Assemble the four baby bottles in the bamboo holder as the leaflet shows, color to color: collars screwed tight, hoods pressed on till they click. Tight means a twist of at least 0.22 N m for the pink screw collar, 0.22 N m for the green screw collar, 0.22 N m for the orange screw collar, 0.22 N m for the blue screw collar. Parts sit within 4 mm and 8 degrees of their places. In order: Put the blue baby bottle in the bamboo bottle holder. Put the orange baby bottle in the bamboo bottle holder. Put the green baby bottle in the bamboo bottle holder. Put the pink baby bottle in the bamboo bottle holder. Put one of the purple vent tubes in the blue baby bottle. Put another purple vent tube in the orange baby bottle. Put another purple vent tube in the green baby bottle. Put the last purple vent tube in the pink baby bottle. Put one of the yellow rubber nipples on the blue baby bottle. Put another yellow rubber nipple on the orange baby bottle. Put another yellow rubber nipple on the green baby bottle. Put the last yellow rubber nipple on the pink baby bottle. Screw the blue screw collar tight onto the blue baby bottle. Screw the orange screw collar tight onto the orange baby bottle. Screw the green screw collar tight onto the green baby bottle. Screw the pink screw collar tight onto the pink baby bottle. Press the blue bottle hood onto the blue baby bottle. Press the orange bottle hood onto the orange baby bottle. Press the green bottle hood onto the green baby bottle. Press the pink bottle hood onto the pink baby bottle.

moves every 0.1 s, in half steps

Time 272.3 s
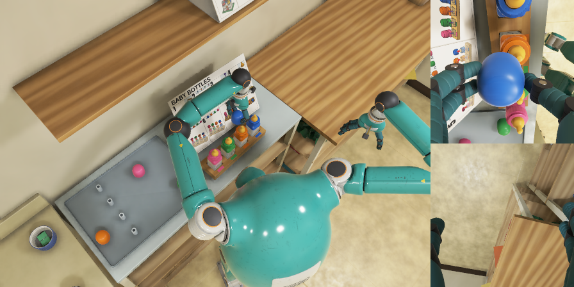C560 R645794425500600500412501548126t500425646i512574647m488574647e683747361 L534810462500600499562499422042t500529645i512471646m488470646e473764414

L600504556502484499500
L587510549502486499500
L560518534502490499500
L530522519503494500500
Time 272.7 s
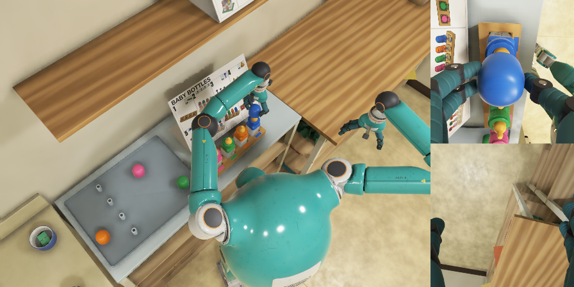C560 R645794425500600500412500548126t500425646i512574647m488574647e683747361 L551812470500600499569499428042t500529645i512471646m488470646e497764418

L509516508
hold
L500500500
hold
L500502500
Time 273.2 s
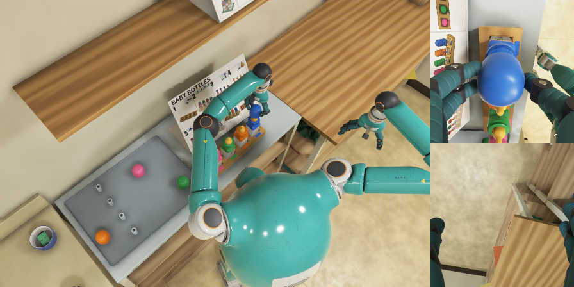C560 R645794425500600500412500548126t500425646i512574647m488574647e683747361 L552814471500600500569500428042t500529645i512471646m488470646e498765418

L497514500
L494530499
L497542500
L500546500
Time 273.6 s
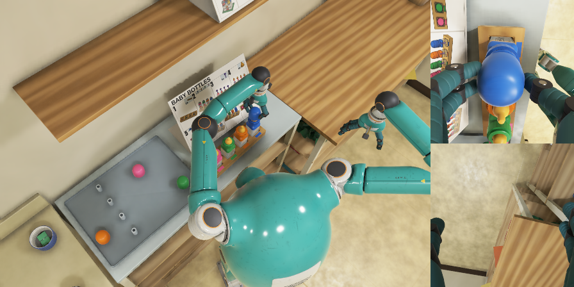C560 R645794425500600500412500548126t500425646i512574647m488574647e683747361 L551819471500600500569500428042t500529645i512471646m488470646e497768419

L500542500
L500532500
L500526500
L499530498
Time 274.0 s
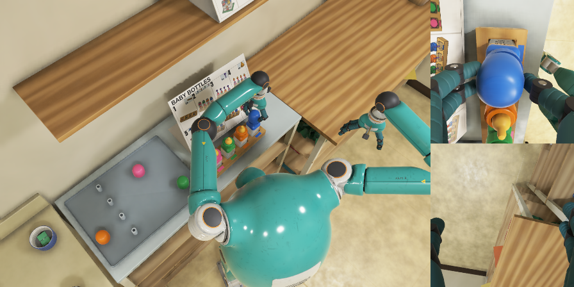C560 R645794424500600500412500548126t500425646i512574647m488574647e683747361 L551824471501600501569500428041t500528644i512470646m488469646e496771419

Lm500525493
L498516501
L498510501
L499502498
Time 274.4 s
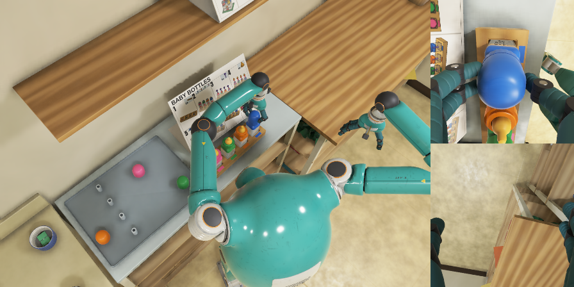C560 R645794425500600500412501548126t500425646i512574647m488574647e683747362 L551826471500600501569501428042t500530645i512472645m488470646e496772419

hold
L500502500
hold
hold
Lt500477493i500517496m500518496
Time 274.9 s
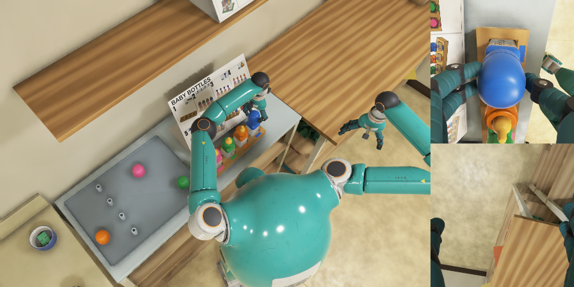C560 R645794425500600500412500548126t500425646i512574647m488574647e683747361 L551825471500600501569501428043t500531645i512471646m488470646e496771419

L500500500t500492498i500506499m500506499
Lt500501500i500499500m500499500
Lt500502500i500498500m500498500
Lt500503500i500497500m500497500
Lt500503500i500496500m500496500
Lt500503500
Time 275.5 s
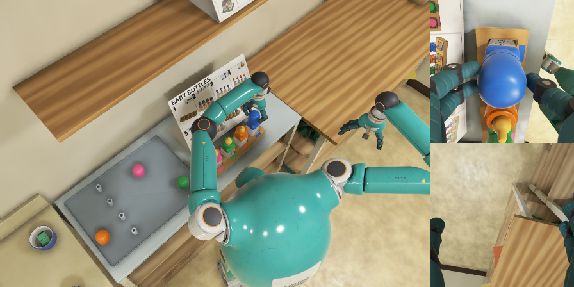C560 R645794425500600500412500548126t500425646i512574647m488574647e683747361 L551825471500600501569500428049t500534645i512468646m488467646e496771419

Lm500498500
hold
hold
L500484500
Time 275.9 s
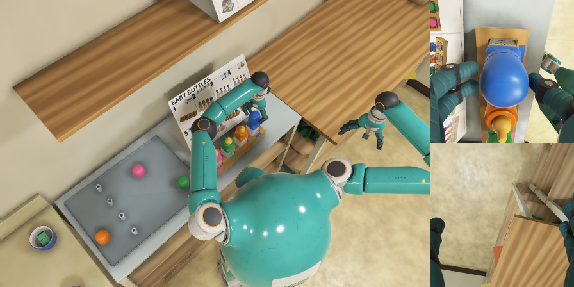C560 R645794425500600500412500548126t500425646i512574647m488574647e683747361 L551825471500600500569500428053t500536645i512466646m488465646e496771419

L499464498
L496440498500498500500i500499500
L491430492500494500500t500502500i500497500m500498500
L473446478498482501500
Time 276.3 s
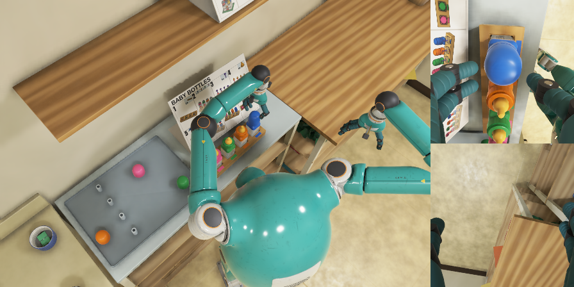C560 R645794425500600500412500548126t500425646i512574647m488574647e683747361 L550814470500600501571500429054t500536645i512465646m488465646e496765418

L452470461498472501500i500497501
L428488444498460501500m500498501
L413496431498448501500
L404502423498442501500t500501500
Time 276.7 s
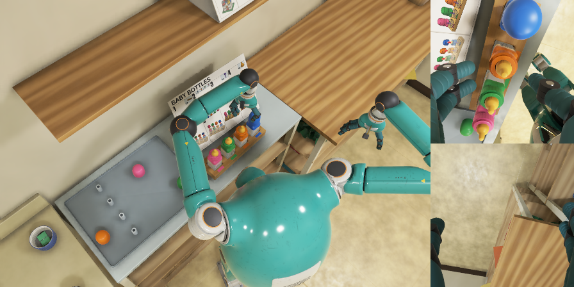C560 R645794425500600500412500548126t500425646i512574647m488574647e683747361 L536810459500600501589500454058t500538645i512462647m488462647e475763414

L403504421498444501500
L404504423497444500500
L404506423497442500500
L403506421498442501500e404490420
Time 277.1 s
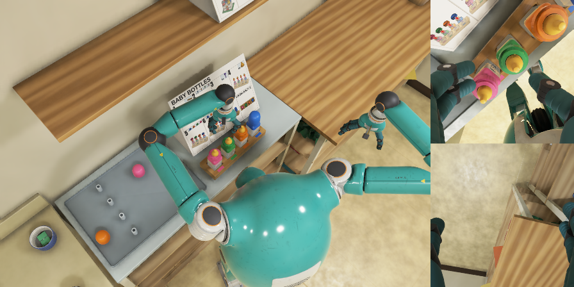C560 R645794425500600500412500548126t500425646i512574647m488574647e683747361 L517811444501600501599499490059t500538645i512462647m488462647e450762401

L403506421497442502500e412486411
L403506421497442502500
L403506421498444501500
L403512421497444500500
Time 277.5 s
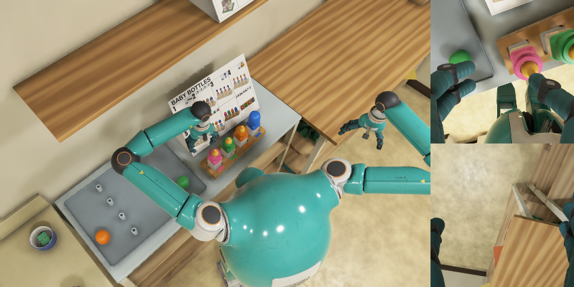C560 R645794425500600500412500548126t500425646i512574647m488574647e683747361 L492812424500600501592499538059t500539645i512462647m488462647e432760379

L405520422497444500500
L407524423498444501500
L404528423500444503500
L405528425498446501500
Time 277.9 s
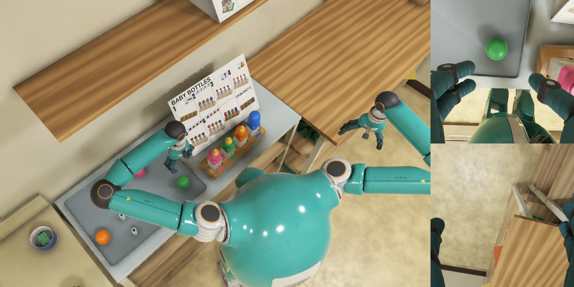C560 R645794425500600500412500548126t500425646i512574647m488574647e683747361 L471818408500600501568499573059t500539645i512462647m488462647e422760350

L404528423498444501500
L405528422498444501500
L405528422498446501500
L405528422498446501500
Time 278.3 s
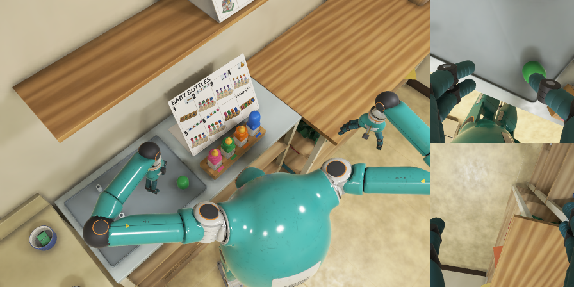C560 R645794425500600500412500548126t500425646i512574647m488574647e683747361 L450824391501600501532499595059t500539645i512462647m488462647e424756321

L405528422500444503500
L405528422500444503500e543478418
L405528425498446501500e538484435
L404528423498444501500e534484450
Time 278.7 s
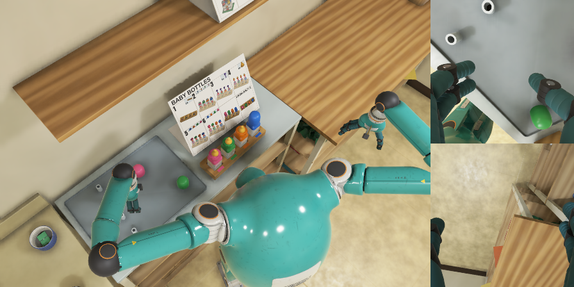C560 R645794425500600500412500548126t500425646i512574647m488574647e683747361 L429830374500600501490499599059t500539645i512462647m488462647e433751302

L405528422498444501500e530484461
L407526423500446503500e525488470
L408528422500446503500e516492482
L417526430500450503500e508496491
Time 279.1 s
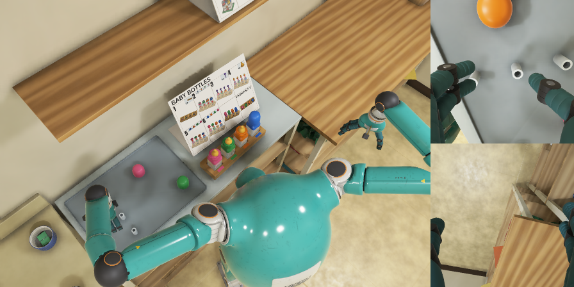C560 R645794425500600500412500548126t500425646i512574647m488574647e683747361 L409837358500600500449500586059t500539645i512462647m488462647e439748296

L430524443500458503500
L452524461500472500500
L471522477500484500500
L487512490498492501500
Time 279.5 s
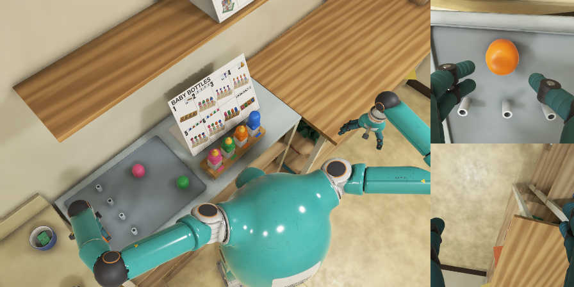C560 R645794425500600500412500548126t500425646i512574647m488574647e683747361 L397842348501600500431500572059t500539645i512462647m488462647e438748296

hold
L500500500
hold
L500504500
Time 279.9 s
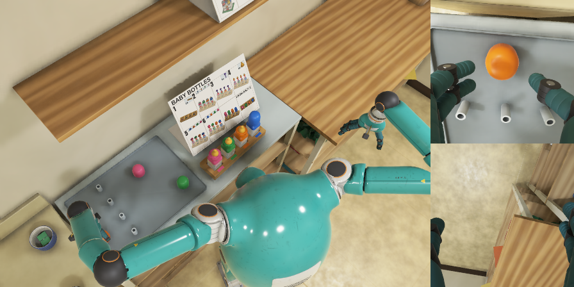C560 R645794425500600500412500548126t500425646i512574647m488574647e683747361 L397843348500600500430500571059t500539645i512462647m488462647e438748297

L501520502
L501538502
L501550502
L500554500
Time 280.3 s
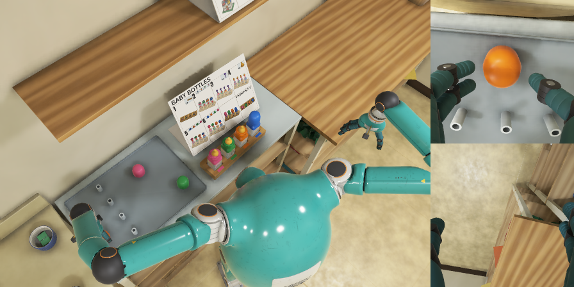C560 R645794425500600500412500548126t500425646i512574647m488574647e683747361 L397850348500600500430500571059t500539645i512462647m488462647e435750299

L500544500
L500528500501500502500
L500514500
hold
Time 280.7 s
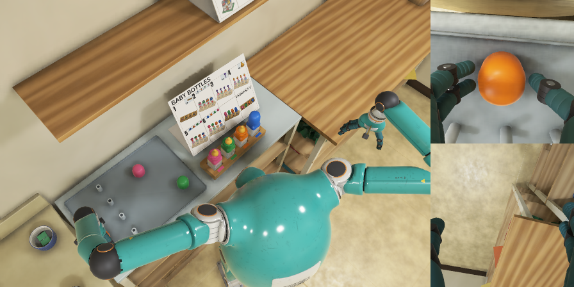C560 R645794425500600500412500548126t500425646i512574647m488574647e683747361 L397857348500600500430500571059t500539645i512462647m488462647e433751302

hold
Lt500496501i500504500m500504500
Lt500495501i500505500m500505500
Lt500495500i500505500m500505500
Lt500495500i500505500m500505500
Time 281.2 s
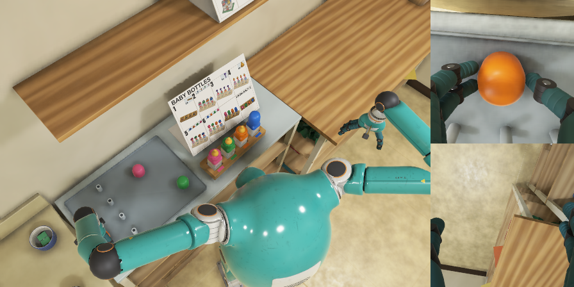C560 R645794425500600500412500548126t500425646i512574647m488574647e683747361 L397857348500600500430500571050t500534646i512467647m488466647e433751302

Lt500494500i500505500m500506500
Li500505500m500506500
Lt500499500i500501500m500501500
Lt500488497i500509498m500509498
Lt500476492i500517495m500518495
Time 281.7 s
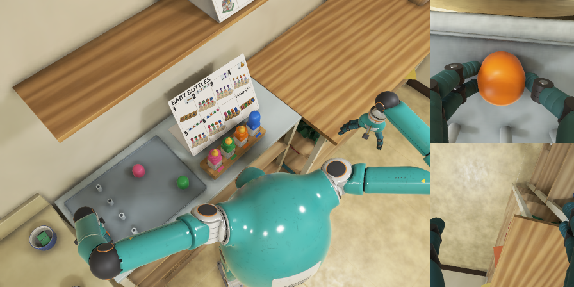C560 R645794425500600500412500548126t500425646i512574647m488574647e683747361 L397857348500600500430500571045t500531646i512469647m488469647e433751302

Lt500469487i500524492m500524492
hold
L500496500t500470488i500525492m500525492
L500482500
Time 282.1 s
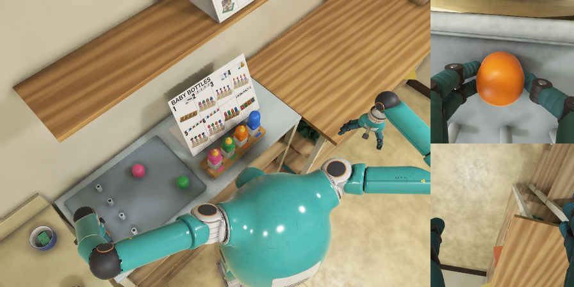C560 R645794425500600500412500548126t500425646i512574647m488574647e683747361 L397856348500600500430500571042t500529645i512470646m488470647e433751302

L503464500
L512448509
L525438519e521490476
L548446539e515496480
